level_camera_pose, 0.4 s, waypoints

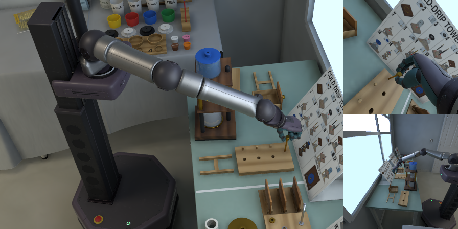R 298 1387 1181, 0 100 0, 95 0 32, 13, tips 15 32 124, 23 60 126, 6 60 126, -10 40 66, -21 39 60. Base. Camera 1490, -7 72 69, 99 10 0
R575847545500600500595500532013t500500500i500500500m500500500r500500500l500500500 B500500500

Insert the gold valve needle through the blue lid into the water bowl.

R575847545500600500595500532000t500505499i500496499m500496500
